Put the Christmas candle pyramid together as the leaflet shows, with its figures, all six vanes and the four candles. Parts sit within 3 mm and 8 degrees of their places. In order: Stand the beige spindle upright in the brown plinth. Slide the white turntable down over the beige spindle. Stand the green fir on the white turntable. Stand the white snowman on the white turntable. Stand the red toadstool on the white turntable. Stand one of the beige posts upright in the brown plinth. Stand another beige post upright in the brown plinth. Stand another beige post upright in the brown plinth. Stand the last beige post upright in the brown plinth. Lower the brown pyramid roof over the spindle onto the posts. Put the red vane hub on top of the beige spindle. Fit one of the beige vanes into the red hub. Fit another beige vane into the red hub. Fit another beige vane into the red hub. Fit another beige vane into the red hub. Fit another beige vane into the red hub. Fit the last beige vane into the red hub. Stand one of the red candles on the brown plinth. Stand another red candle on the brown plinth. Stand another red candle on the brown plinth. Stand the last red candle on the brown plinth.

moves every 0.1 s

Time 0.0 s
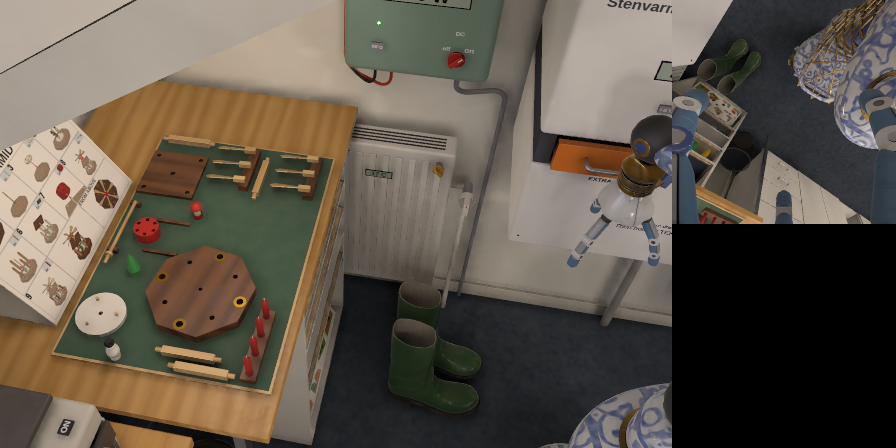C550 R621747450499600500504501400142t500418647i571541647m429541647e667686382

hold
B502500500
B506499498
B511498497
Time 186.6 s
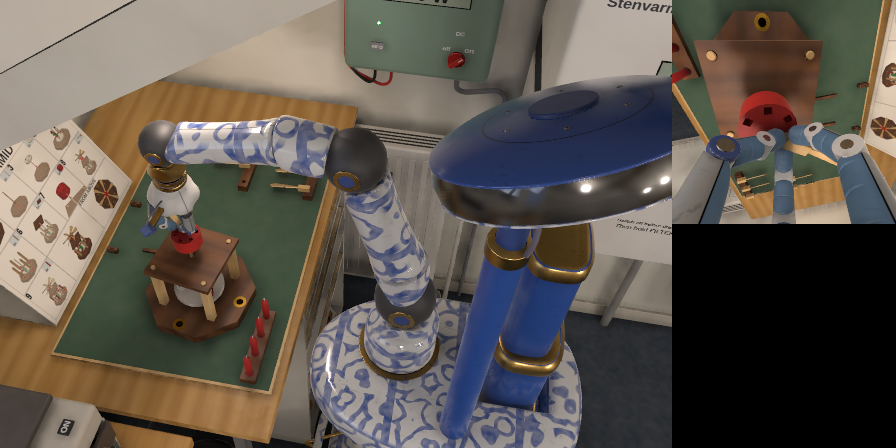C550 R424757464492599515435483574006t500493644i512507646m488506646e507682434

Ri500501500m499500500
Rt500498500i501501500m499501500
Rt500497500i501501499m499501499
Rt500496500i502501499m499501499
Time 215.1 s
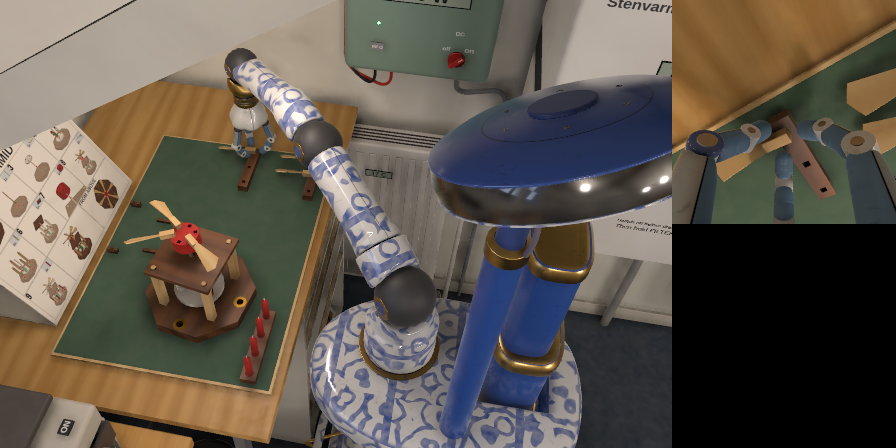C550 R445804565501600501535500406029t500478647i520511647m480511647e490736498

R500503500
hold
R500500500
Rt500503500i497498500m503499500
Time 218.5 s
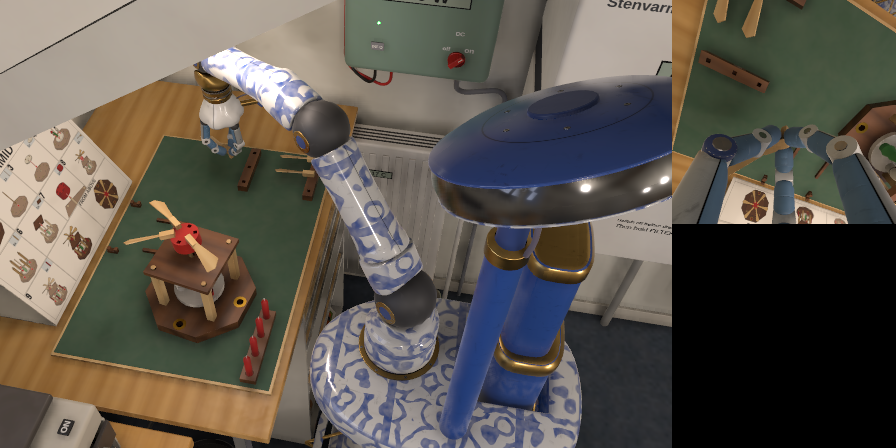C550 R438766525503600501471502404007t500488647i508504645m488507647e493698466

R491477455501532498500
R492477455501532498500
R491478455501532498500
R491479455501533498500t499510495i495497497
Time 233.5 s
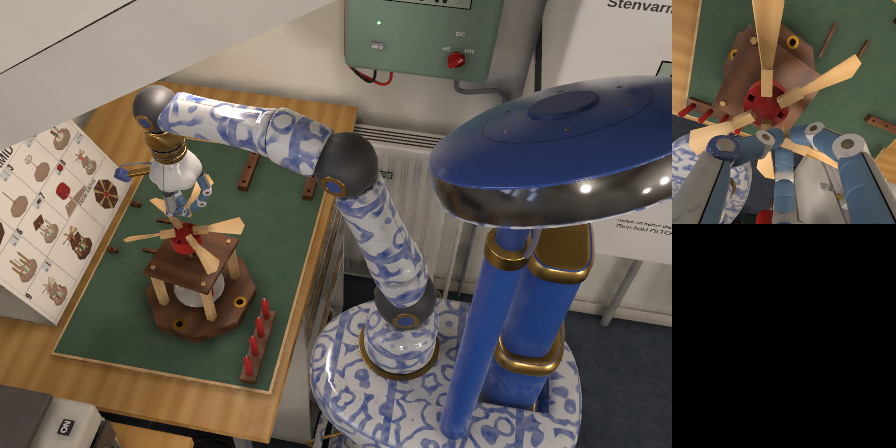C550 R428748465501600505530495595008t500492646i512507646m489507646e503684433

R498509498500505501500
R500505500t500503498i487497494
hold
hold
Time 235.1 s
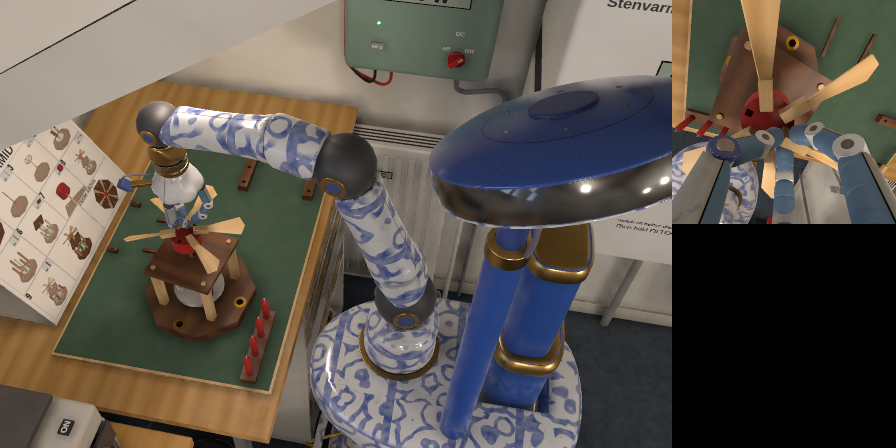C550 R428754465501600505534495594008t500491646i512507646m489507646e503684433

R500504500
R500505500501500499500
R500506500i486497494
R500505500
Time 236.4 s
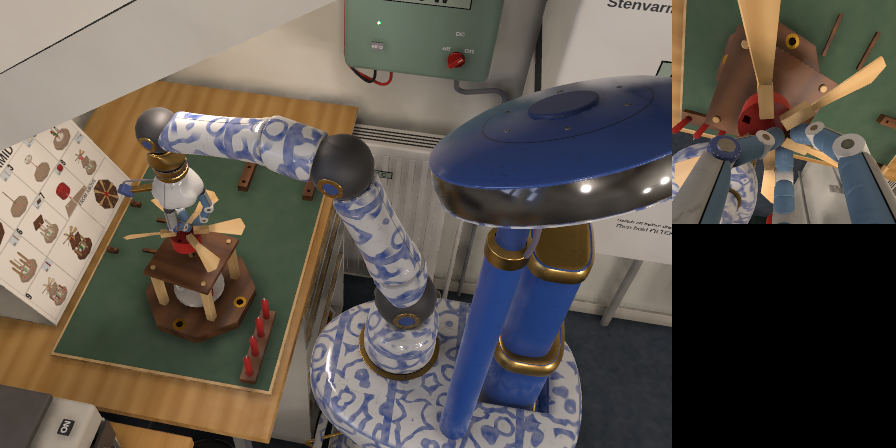C550 R428757465502600506534494594009t500492646i513508647m488507647e502684432

Rt500496500i501501499m499501499
Rt500495500i502501499m498502499
Rt500489501i505503500m495504500
Rt500488501m495503500
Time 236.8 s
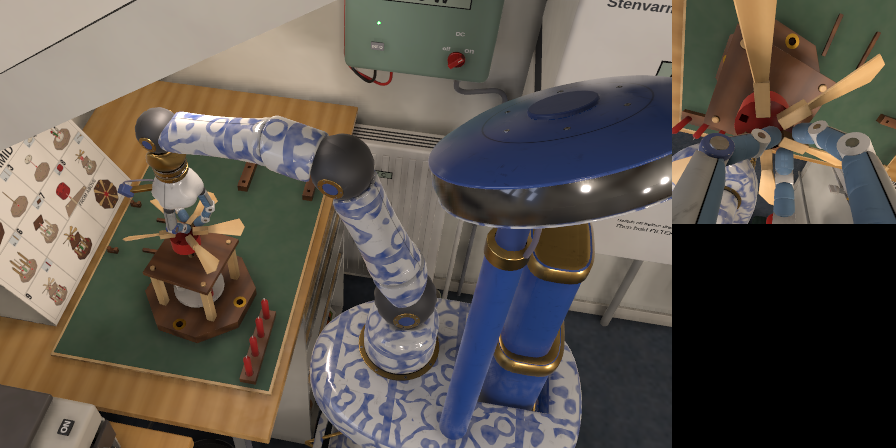C550 R428757465502600506534494594016t500487645i516509646m485509646e502684432

Rt500488502i502501501m497501501
Rt500491502
R500500500t500493502i499499500
R500497500t500494503
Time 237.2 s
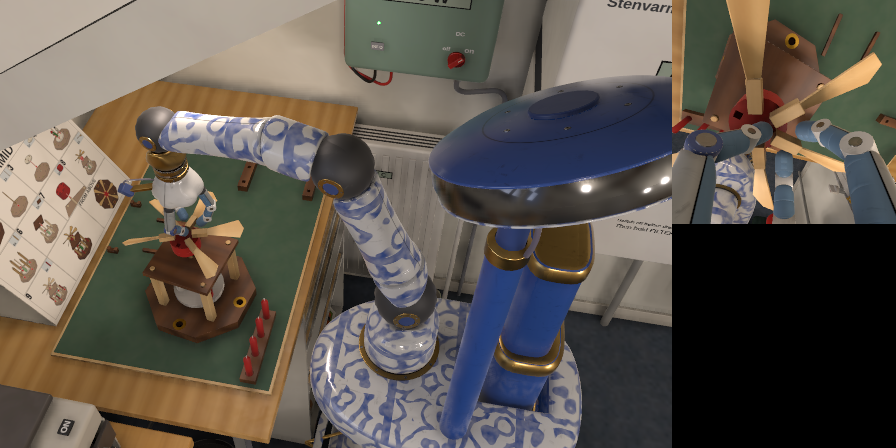C550 R428757465502600506534494594026t500479645i518511647m482510647e502684432

R500492500500498499500
R501486502500496499500t500500501
R505483508499490499500t500502499i502501500m498501500
R511484515498483499500t500503499
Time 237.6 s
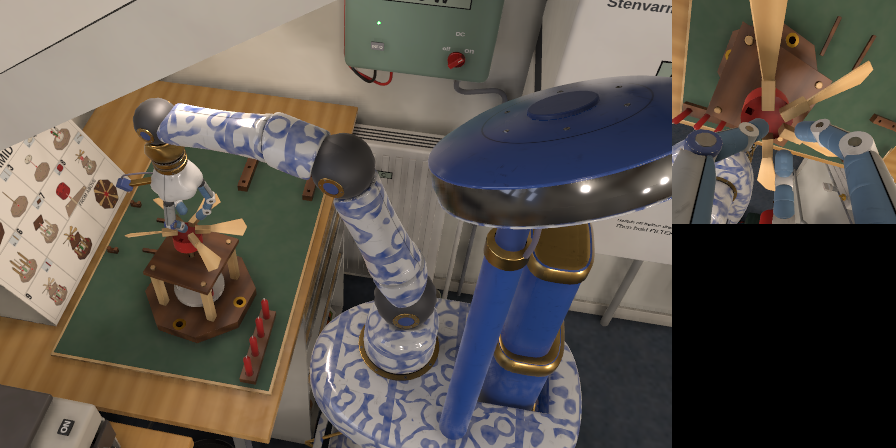C550 R429752466503600506528494596028t500475648i518510647m482510647e503684433

R517489525498476499500
R523496535498473498500
R527504542498474498500
R529510545498476498500
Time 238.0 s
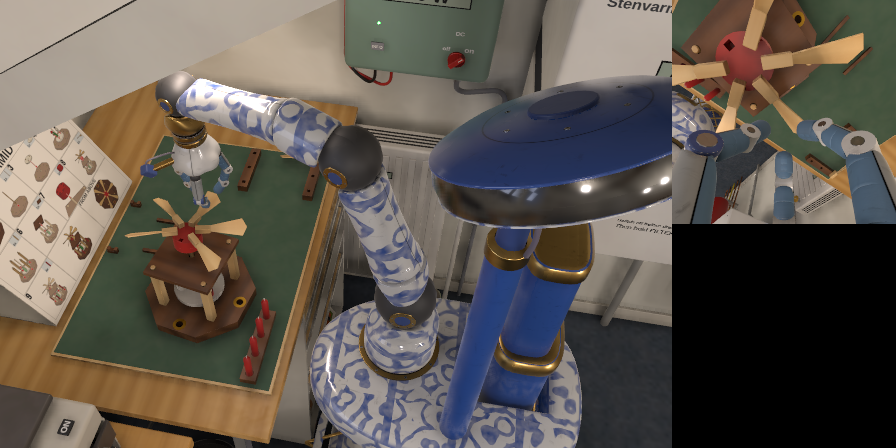C550 R436749478503600504496496600029t500477647i519511647m481511647e505683437

R531514548499478499500
R532516548499480499500
R533518549499480499500
R532520547499481499500
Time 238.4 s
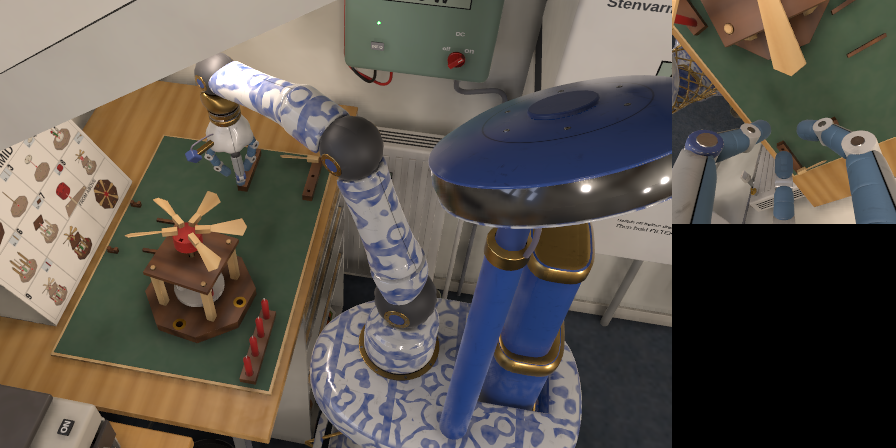C550 R449756500503600503463499593029t500477647i520511647m481511647e505684443

R532522548499482499500
R531522548499482499500
R531523548499482499500
R531524547499482499500
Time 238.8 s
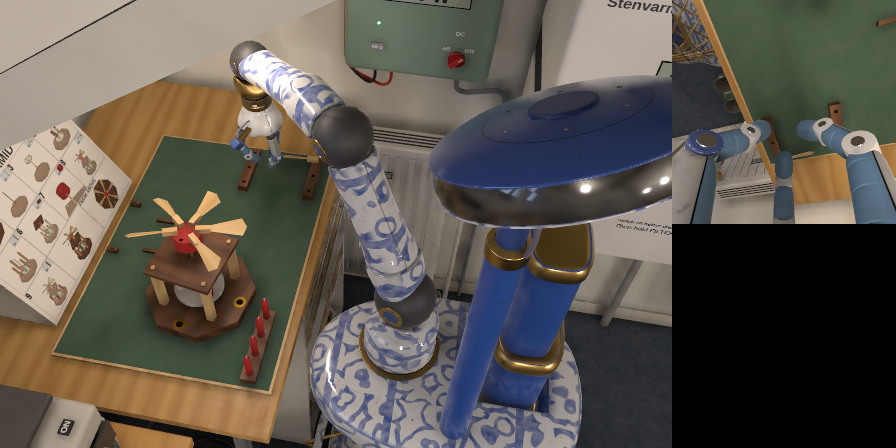C550 R462766521504600501440502580029t500477647i520511647m481511647e502688453

R531525546499482499500
R530526545499481500500
R530528545499479500500
R528529542499479500500
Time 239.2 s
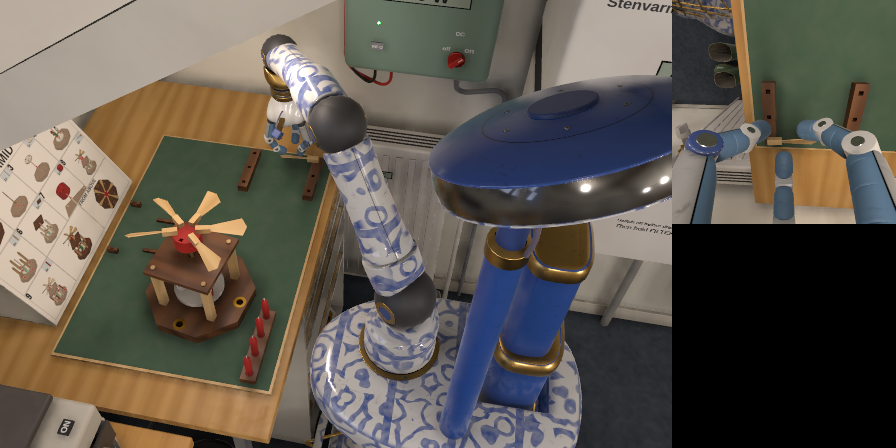C550 R474777541505600500420504560029t500477647i520511647m481511647e500695467

R526531539499477499500
R522533536499475500500
R517531528499475500500
R512528519499479500500
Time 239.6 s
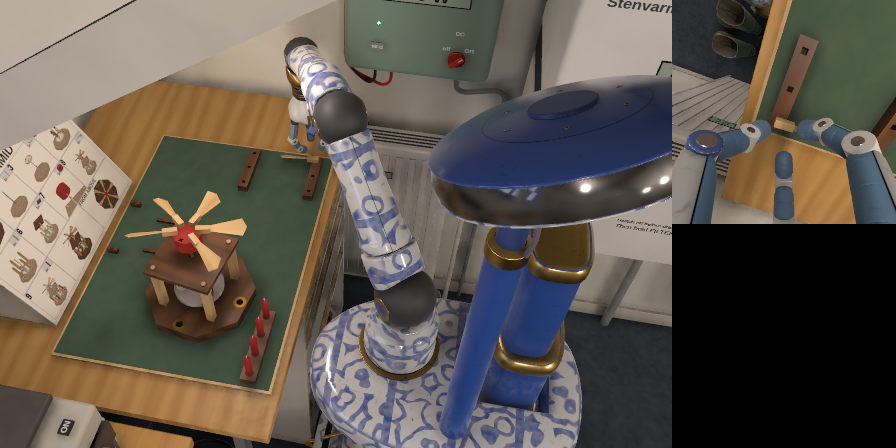C550 R482788555506600499406506534029t500477647i520511647m480511647e501704482

R507522511500485500500e499512512
R503514504500492500500
R500507501
hold
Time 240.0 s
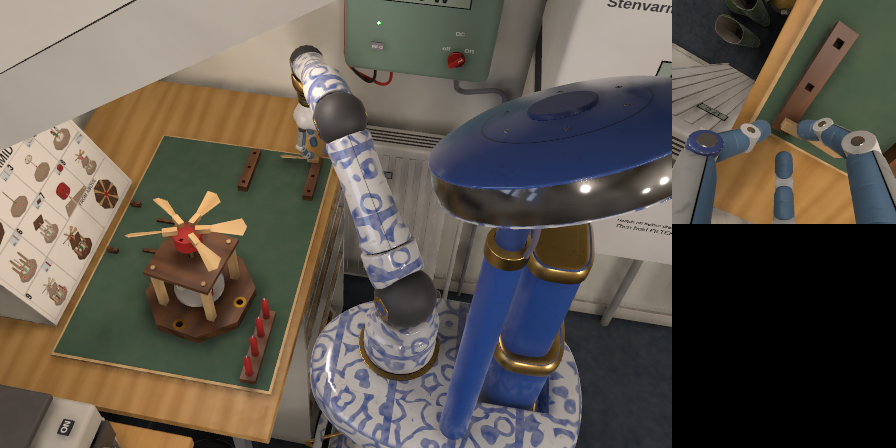C550 R485797559506600499401506516029t500477647i520511647m481511647e501708485

hold
hold
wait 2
R500504500
R499508500
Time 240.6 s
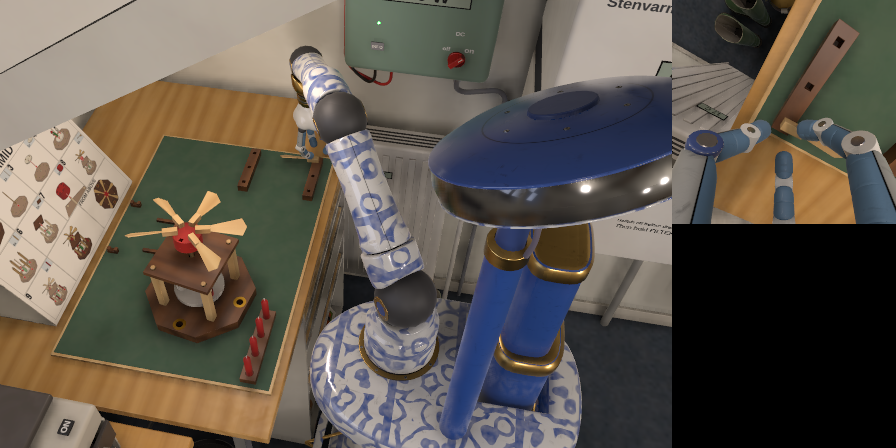C550 R485797559506600499402506516029t500477647i520511647m481511647e501708485

R499514500
R499517500
R500514500
R500508500
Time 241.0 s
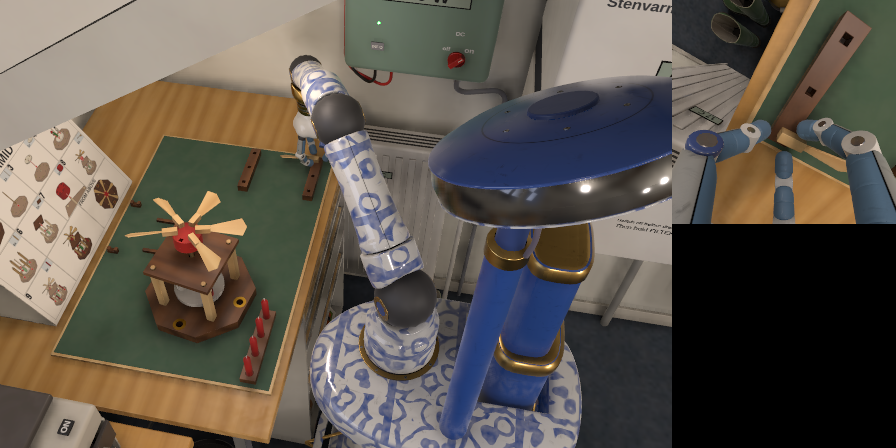C550 R484803559506600499402506516029t500477647i520511647m481511647e500710487

hold
R500501499
hold
Rt500506500i496497500m505497500
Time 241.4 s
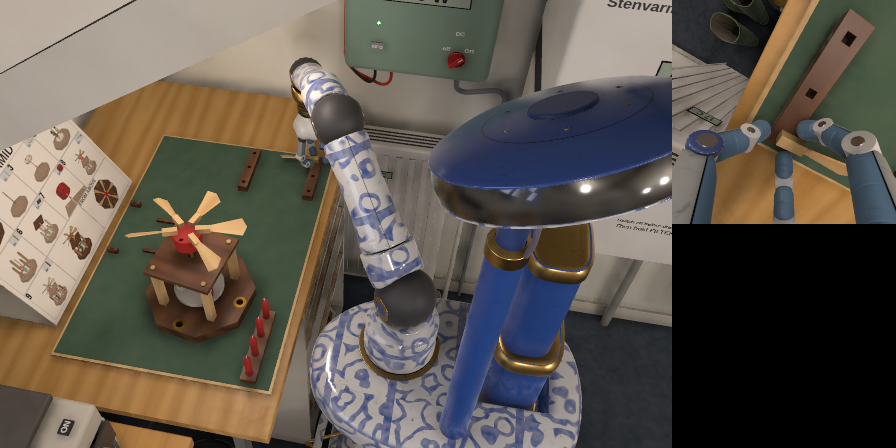C550 R484804559506600499402506516029t500477647i519511647m481511647e500710487

hold
Rt500506500i495497500m505497500
Rt500506500i495498500m501500499
Rt500506500i495498500
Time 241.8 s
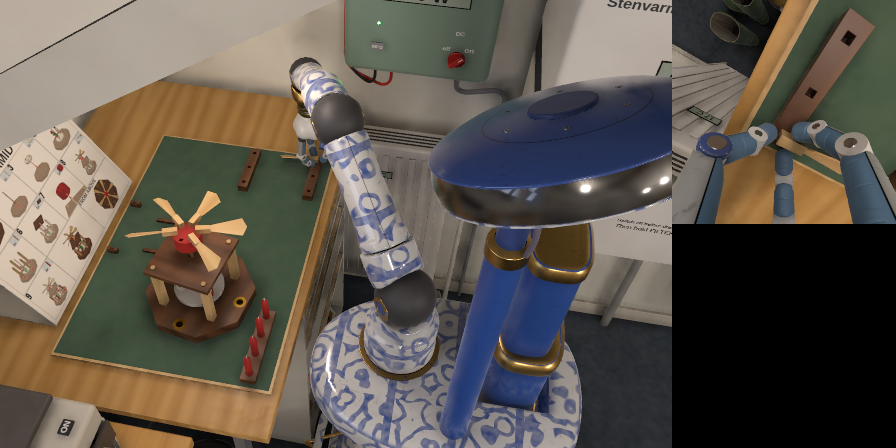C550 R484804559506600500402506516020t500484647i515508647m482510648e500710487

Rt500506500i495497500
Rt500506500i495497500
Rt500500499i495496499
Rt500504497i495497497m506497498
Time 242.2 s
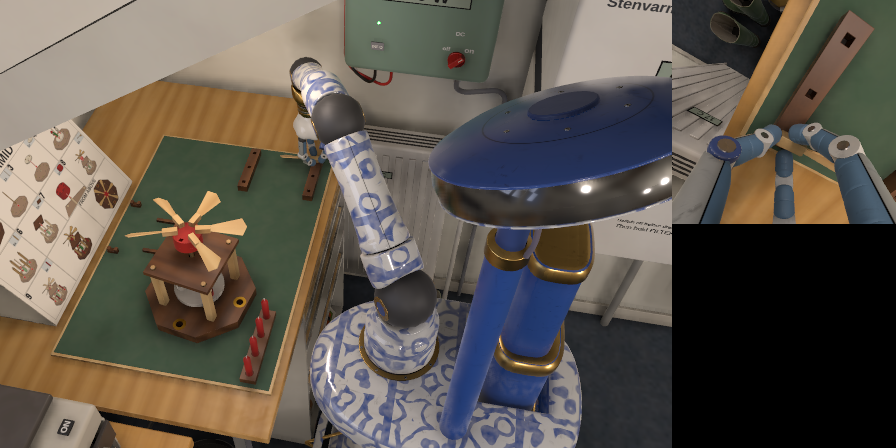C550 R484804559506600499402506516014t500488648i511507648m482510647e500710487

R500501501t500508496i492495495m509494496
Rt500510495i491495494m510494495
Rt500508497i493497496m506496497
Rt500507496i491497495m507498497
Rt500508496i490496495m508497497
Ri490496494m508497496
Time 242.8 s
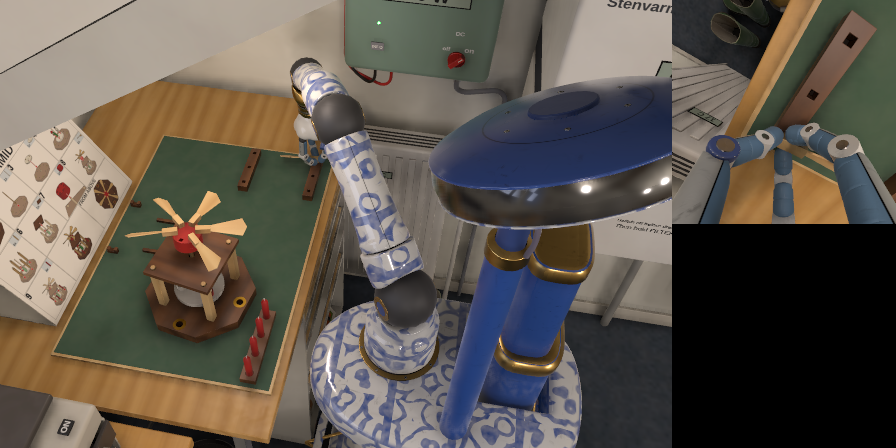C550 R485804559506600499402506516008t500491646i510505646m486507645e500710487

Rt500508496
hold
Ri490496495
R500500500
R501498499
R500495499
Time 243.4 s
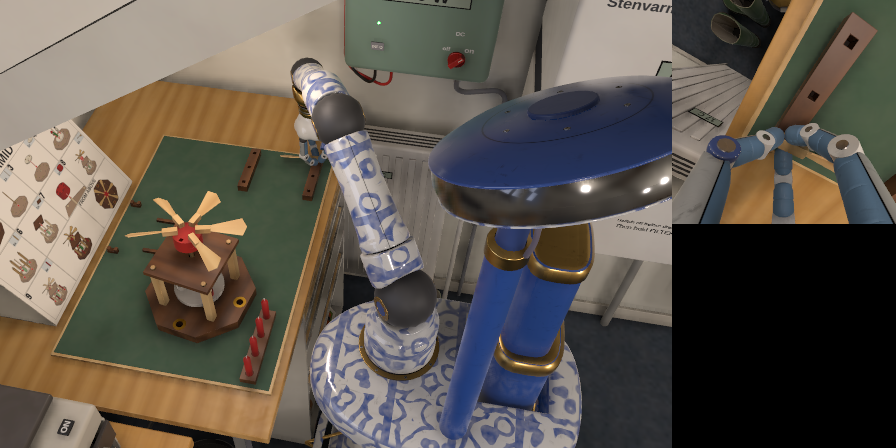C550 R485804558506600499402506516007t500492646i510504646m486507645e500710487

R500493500
R499492500
R500493500t500505497m509497496
R499493500i490497495m510497496
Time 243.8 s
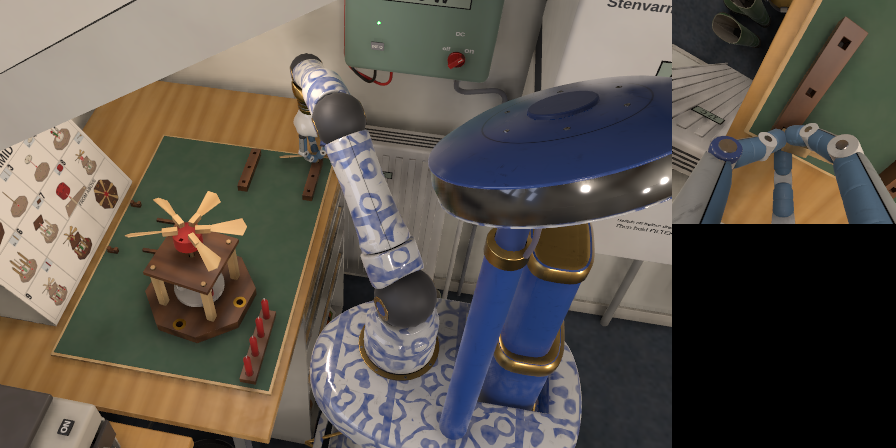C550 R485801558506600499402506516005t500494644i509504646m486507645e500709486

R498488498500498500500t500503499
R496480495499495501500i489497495
R493470489499490501500m510497495
R488463483498485501500t500503498
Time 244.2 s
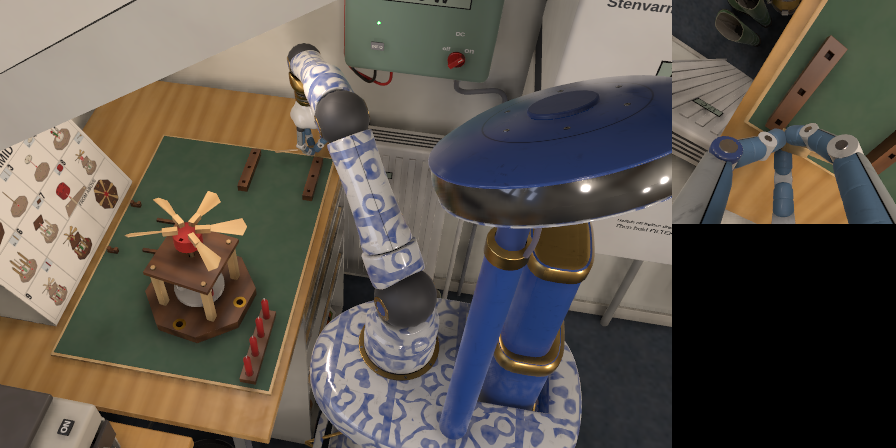C550 R483791555505600499400505506005t500494645i509504646m486507645e502705483

R482460474497483501500i489498494m511498495
R478460466497482502500
R475462460497483502500i488498494
R472465457497484502500
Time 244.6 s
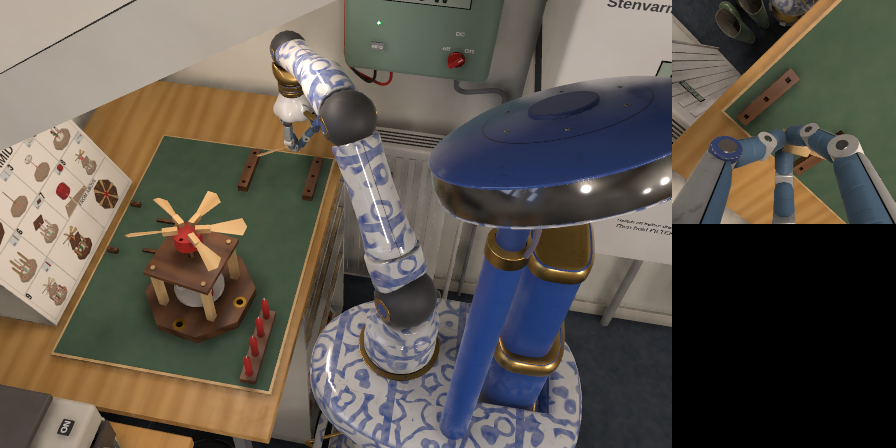C550 R474775540503600497402503481005t500494644i509504646m487508645e504696472

R470468454497485501500t500502499m511497495
R470470453497485501500
R469471452497486502500i488499494
R469473451497487502500
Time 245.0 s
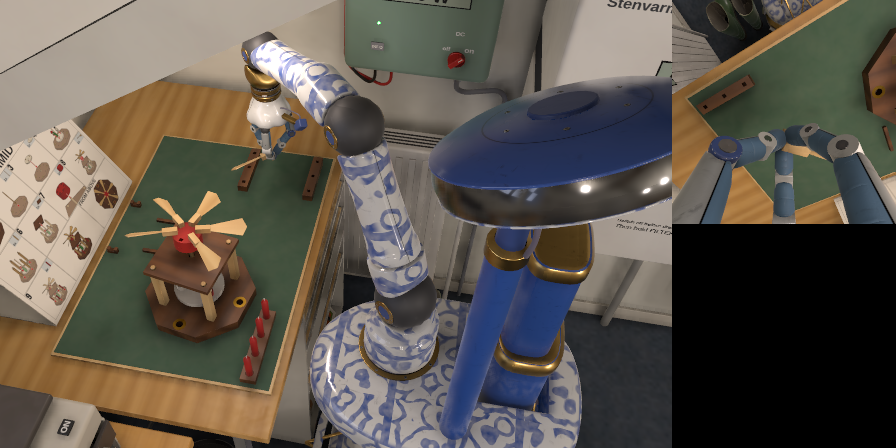C550 R462763520502600495408500461005t500494645i509504646m487508645e507688459

R469474449498487502500
R468475449498486502500
R468477450497486502500t500501499m511497494
R467478449497486502500
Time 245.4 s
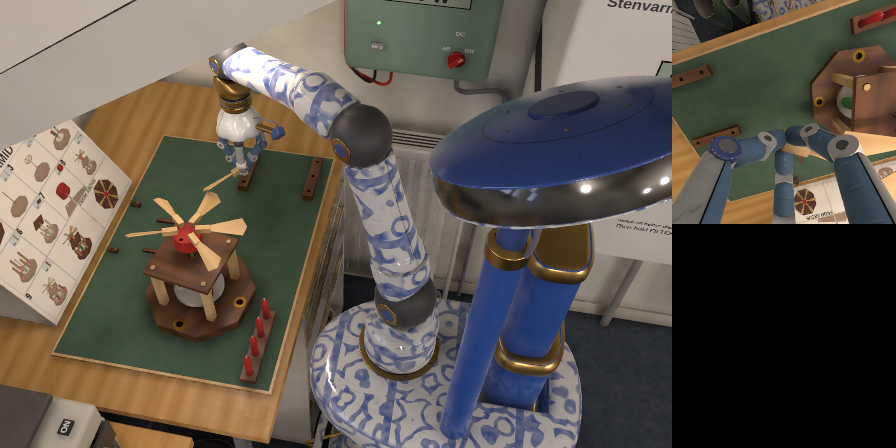C550 R450753498501600493418497443005t500494645i509504645m487508645e509684449

R467481449498486502500
R468482449498485502500t500501500i488500495
R468484450498484503500
R468487449497483503500
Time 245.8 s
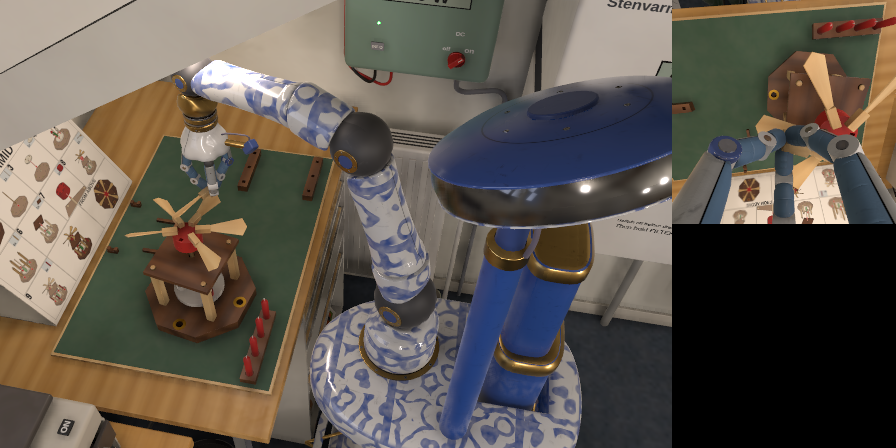C550 R437746476499600491432493427005t500494645i509505646m487508645e509683443

R470493452497481504500i487499494m512496495
R472500457498479504500
R478506466498480504500
R486512477498483504500i487500494
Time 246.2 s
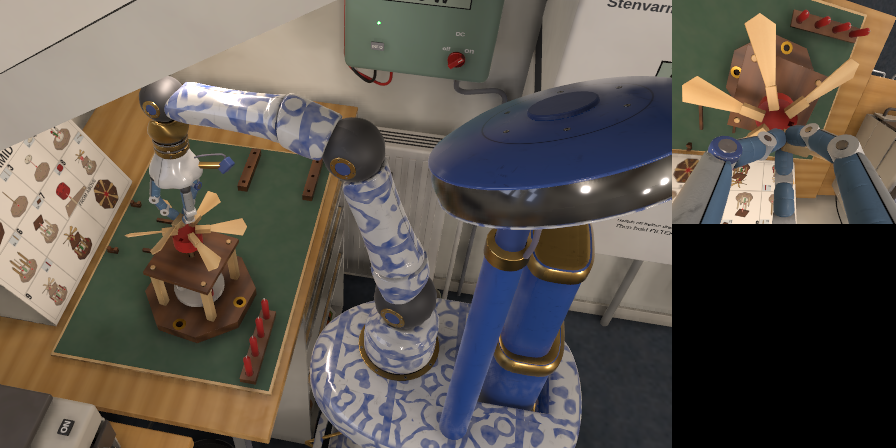C550 R428746459498599488456488411005t500494645i509505646m487508645e506684441

R492514488498489503500m512497494
R497511495499494502500
R499507498
Rt501500500
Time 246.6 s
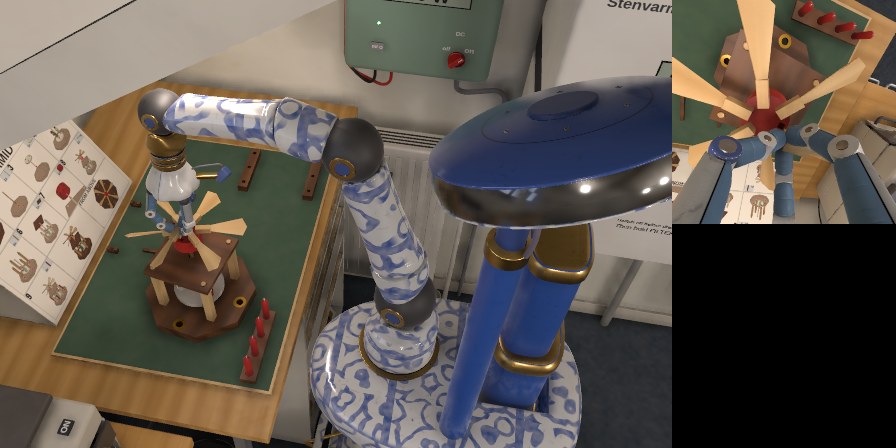C550 R426750457497599487464486408005t500494645i509505646m487508645e506684441

hold
hold
R500501502498500501500
R500501503495500502500
R501502504493500503500
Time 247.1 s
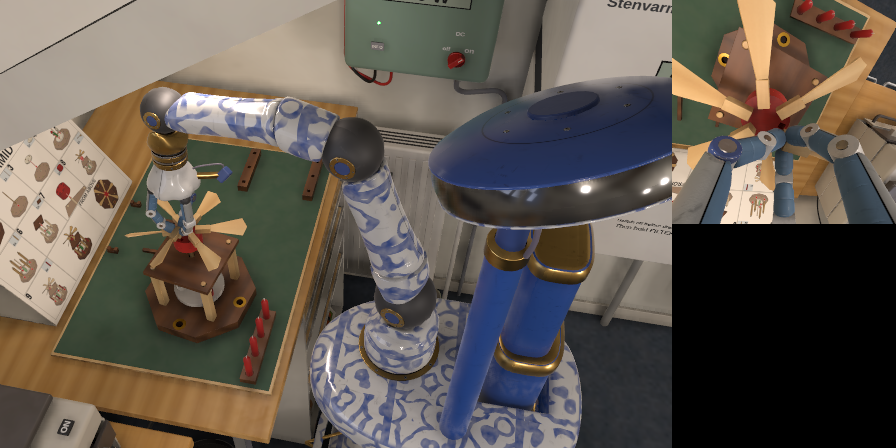C550 R426751457495599484464483408006t500493645i509505646m487508645e506684441

R501503503492500503500
R501504502495500502500
R500504501498501501500
hold
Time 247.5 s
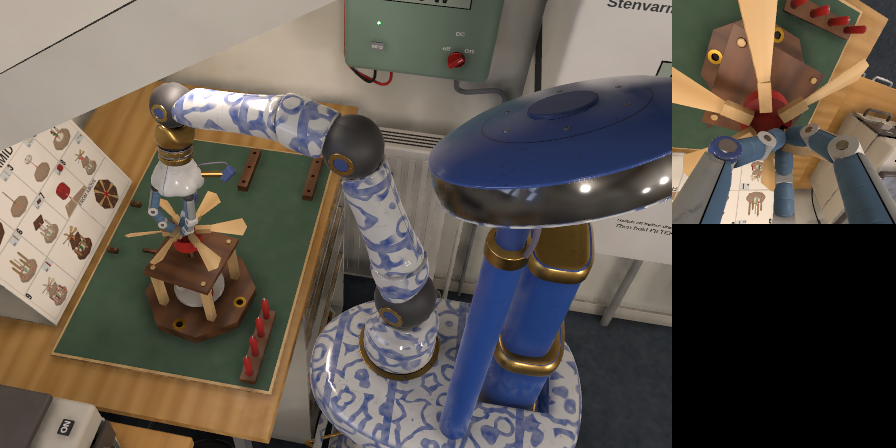C550 R426752458493597476464475410006t500493645i509505646m487508645e506684443

hold
R500500500
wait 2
R500501500
hold
R500503499
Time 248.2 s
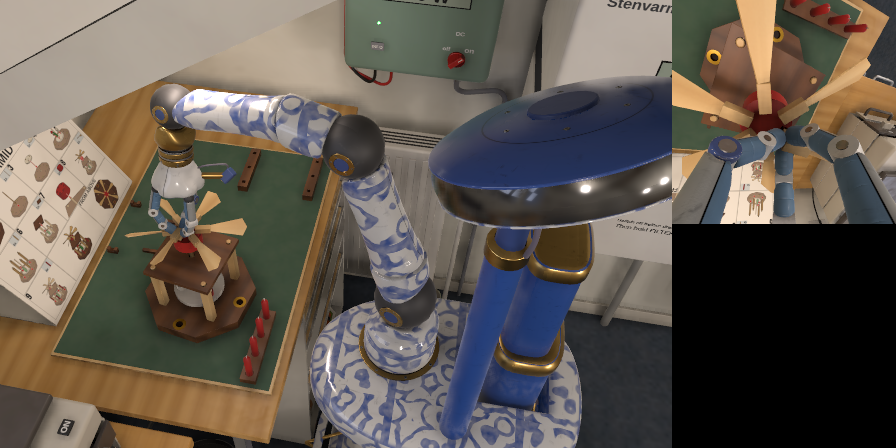C550 R426753458492597476464475410006t500493645i509505646m487508645e506684443

R500504499
R500504499
R500503500
hold
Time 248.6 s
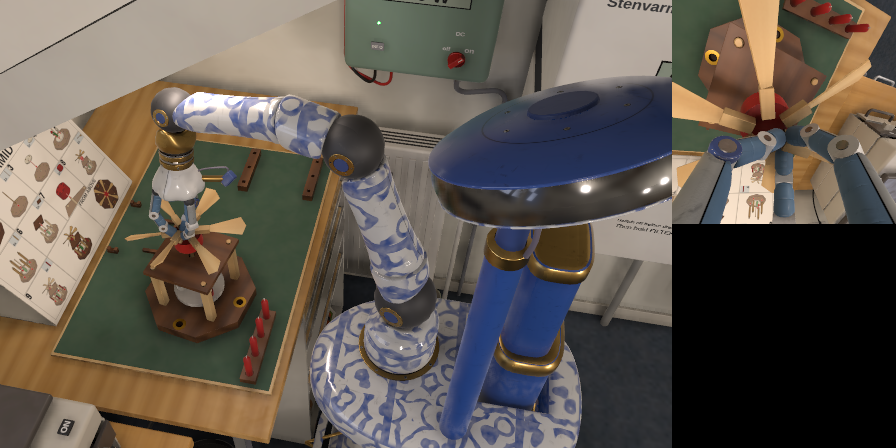C550 R426754458492597476464475410006t500493645i509505646m487508645e506684443

hold
hold
hold
R500501499499500501500
R500503499
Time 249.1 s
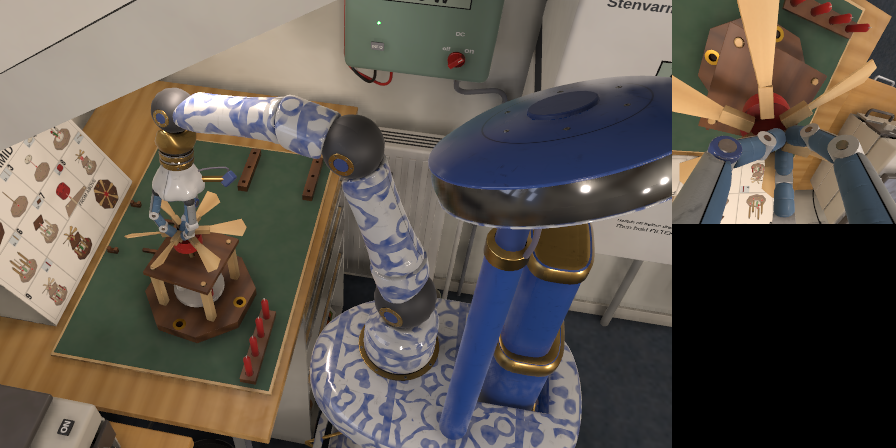C550 R426755458492597476464475410006t500493645i509505646m487508645e506684443

R500505499499500501500
R499506499499500501500
R500505499
R500504500
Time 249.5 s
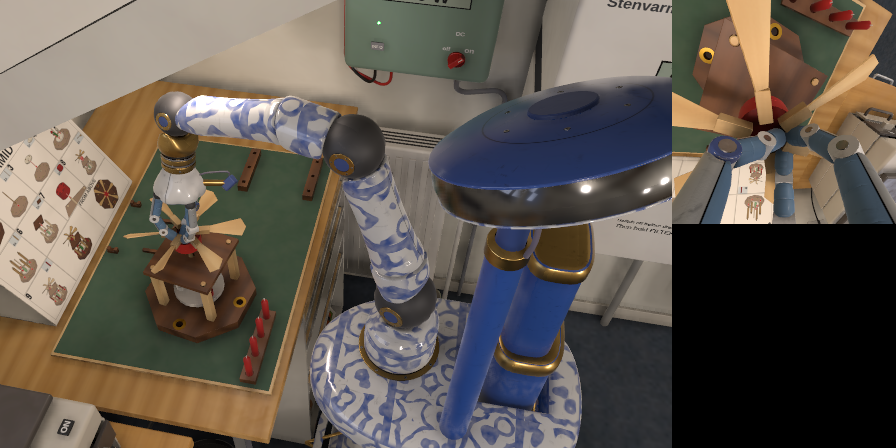C550 R426757457491596475464473411006t500493645i509505646m487508645e506684443

hold
hold
hold
hold
Ri494500497m506498497
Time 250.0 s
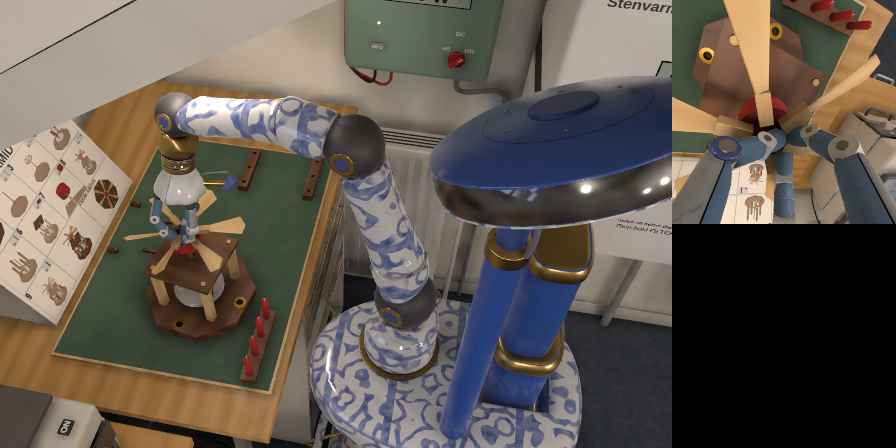C550 R426757457491596475464473411006t500494645i509505646m487508645e506684443

Ri499500500m501500500
Rt500499500i501500500m499500500
Rt500498500i501501500m499501500
Rt500497500i502501499m498501499
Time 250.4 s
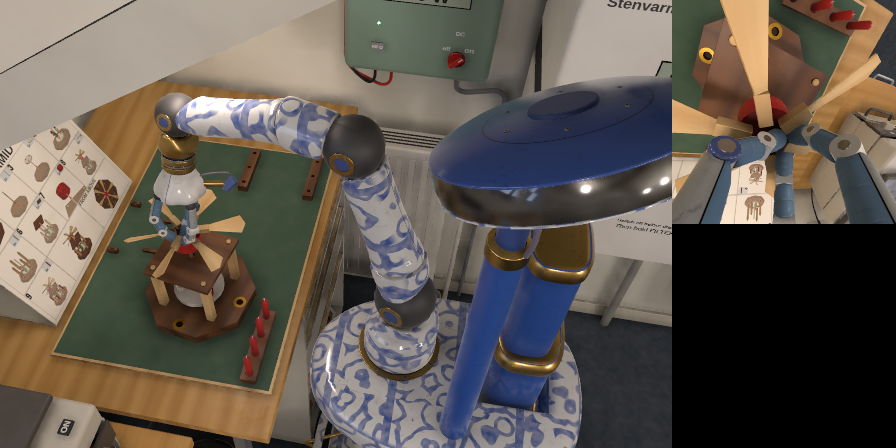C550 R426757457491596475464473411008t500494644i511506646m485509646e506684443

Rt500496501i502501500m498501500
Rt500487501i506504500m494503500
Rt500484503m494503501
Rt500484503i504503501m497502501
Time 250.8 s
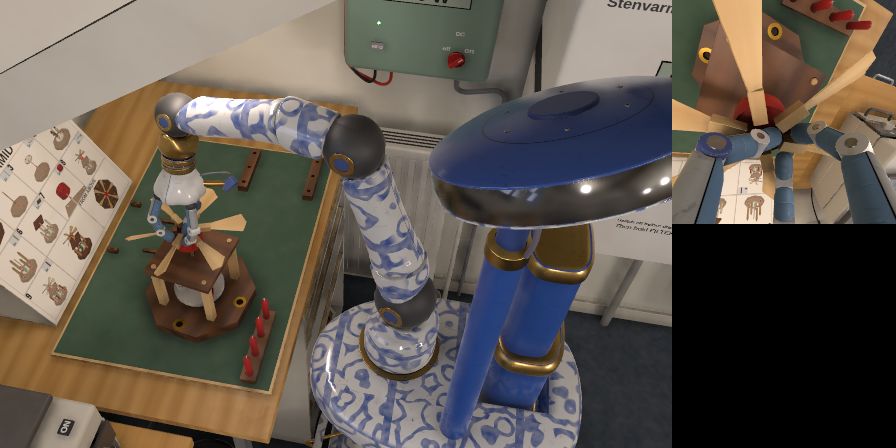C550 R426757457491596475464473411017t500489643i514508646m481511645e506684443

Rt500485504i502501501m500500501
R500500501t500486505m502499501
R500498502t500486505m503498500
R501493503499502499500t500488505
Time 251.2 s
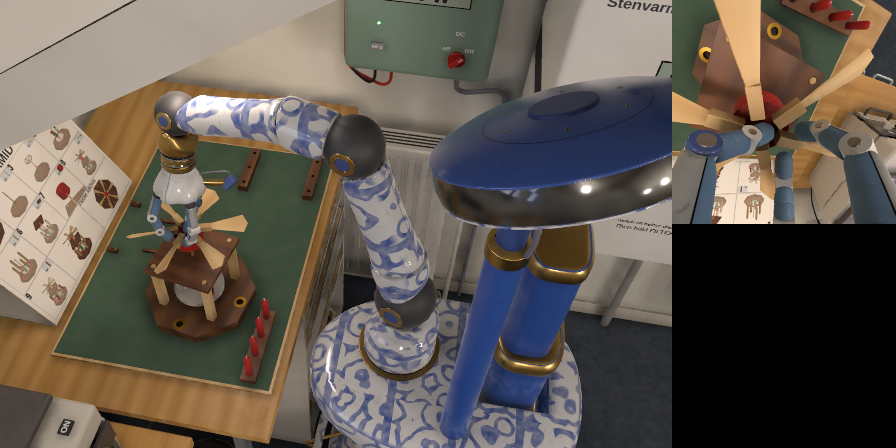C550 R426756457491596475464473411026t500480645i517510647m481511647e507684443

R502487504499506497500t500489504m502499500
R503483503500514492500t500502499i497498498m503498498
R504481500500525487500t500511496i493496497m507496497
R506483495501534482500t500514495i490494495m510494495
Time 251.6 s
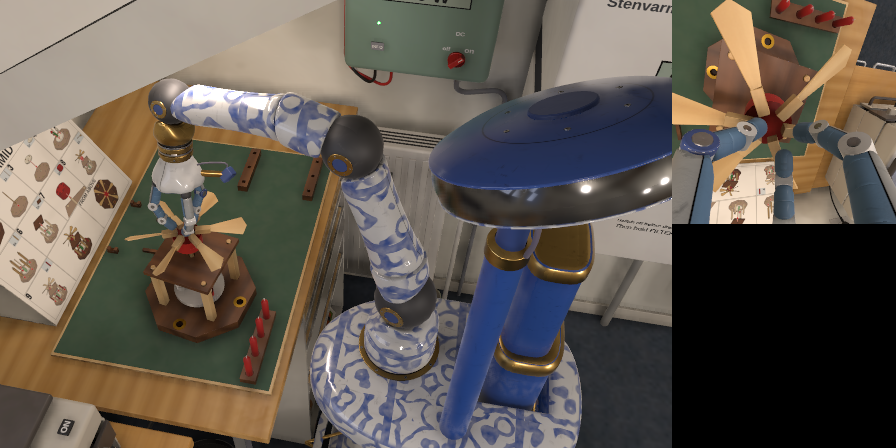C550 R428750458496597476444478420023t500476647i515508645m485509645e505684443

R508486489502540479500
R511490483504544478500t500497502i506504503m495503503
R513494479506545478500t500495503i510506504m491505504
R515498475508544479500
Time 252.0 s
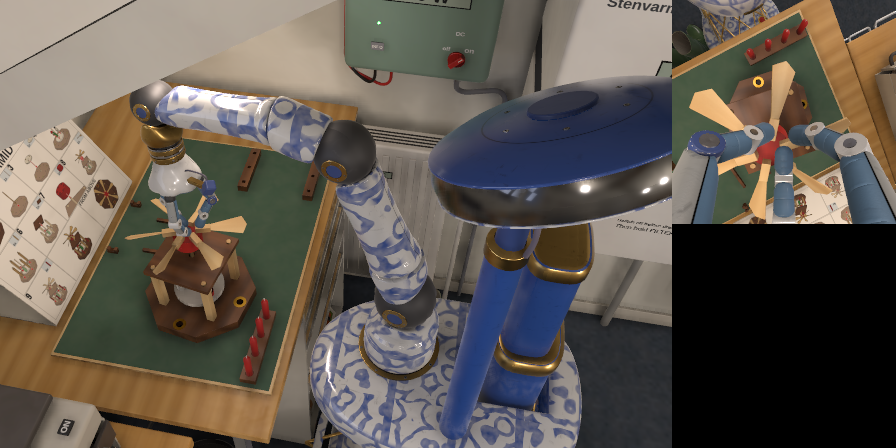C550 R432745453509597479409500460015t500481645i512507644m488507644e503685440

R516501472510543480500
R516505470511541481500
R517508469512541481500
R516511469514539482500
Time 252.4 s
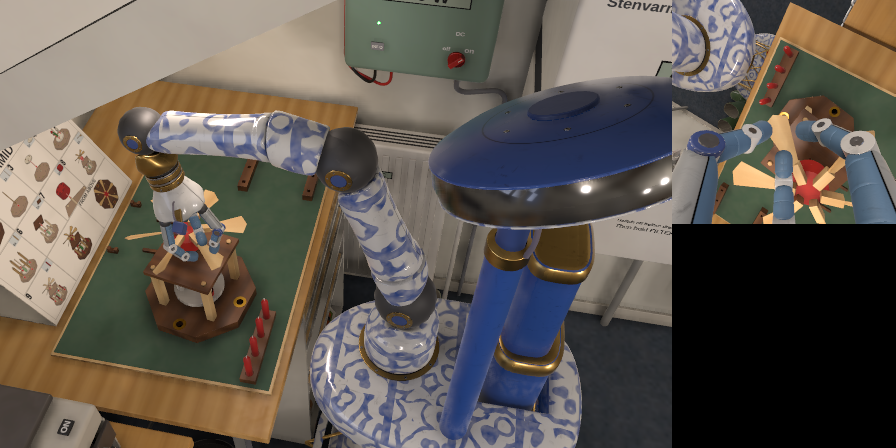C550 R440746442525596484406528521026t500479647i518511646m482510646e503684435

R517514468515539483500
R517517468517539483500
R516520470518537484500
R514524471520536484500
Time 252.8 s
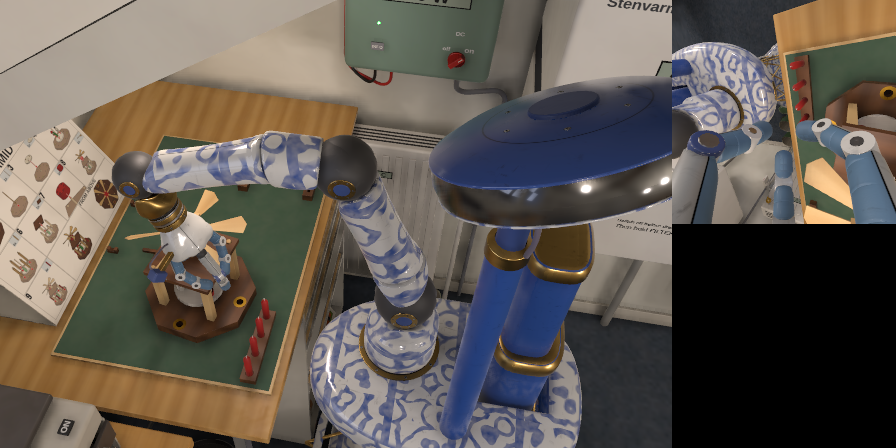C550 R448754428541591489447534578026t500479647i518511646m482510646e503684431

R513527472521536485500
R512529475522536486500
R511532479524535487500
R508535483524532487500
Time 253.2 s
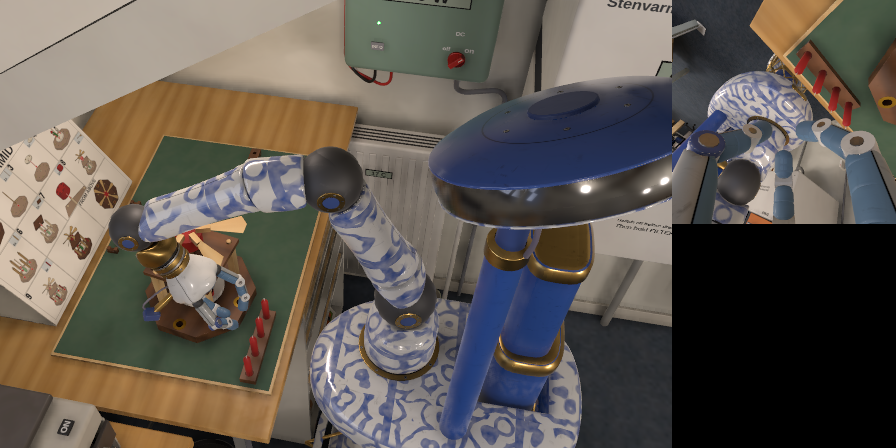C550 R454766418554584493499509600026t500479647i518511646m482510646e497686427

R506538487524530488500
R504537491523527490500
R503533494519521492500
R502526497513514495500
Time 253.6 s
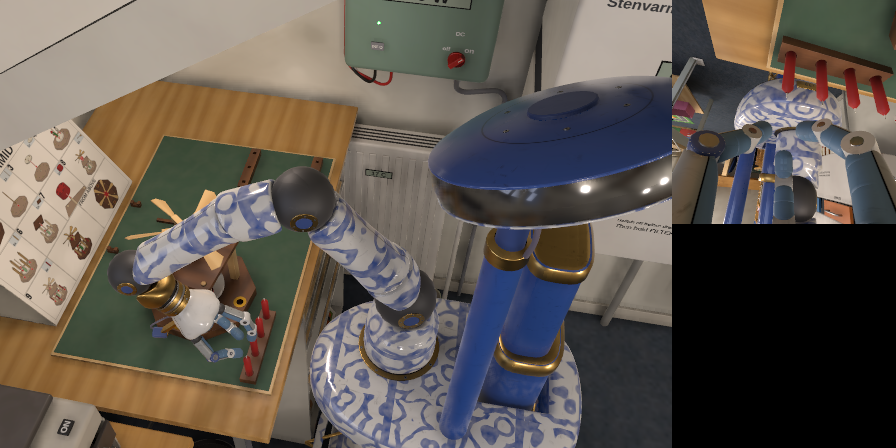C550 R457781414564577497535474590026t500479647i518511646m482510646e487692422

R501517498507508498500
R500508500
hold
R500500500500500500500
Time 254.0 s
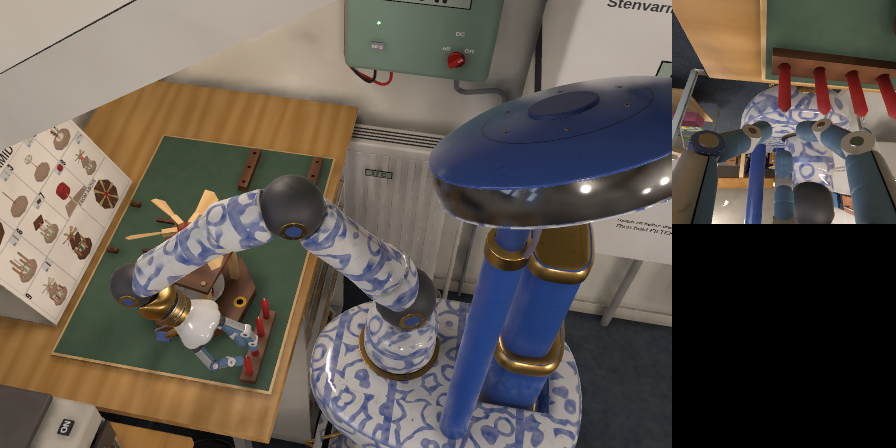C550 R457786413565576497541468586026t500479647i518511646m482510646e484694421

hold
hold
R500504501
R500510501
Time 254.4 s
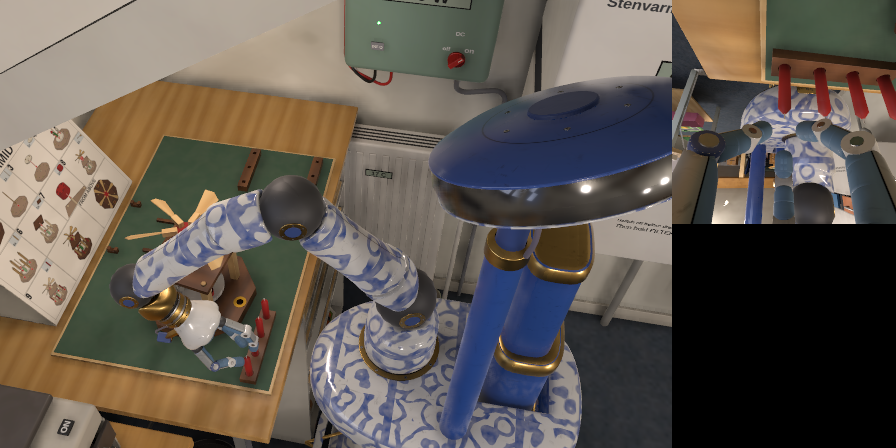C550 R457786413565576497541468586026t500479647i518511646m482510646e484694421

R499517500
R499521500
R500517500
R500510500
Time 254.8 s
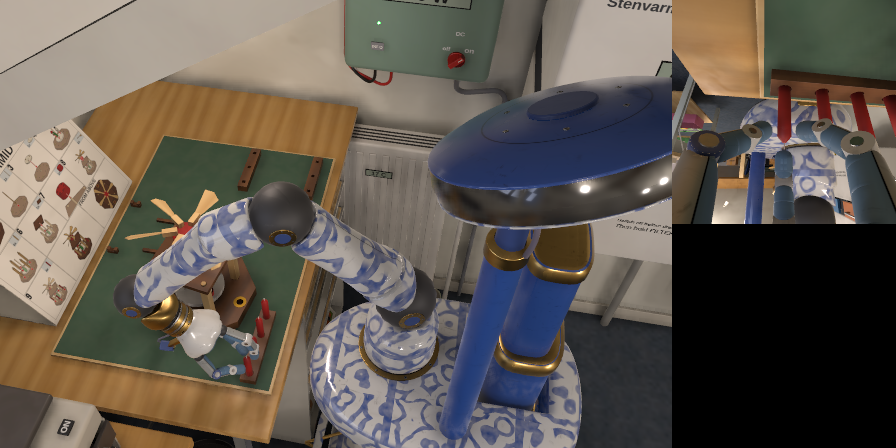C550 R457794413565576497541468586026t500479647i518511646m482510646e480697420

R500504500
hold
hold
Rt500505500i496498501m503498501
hold
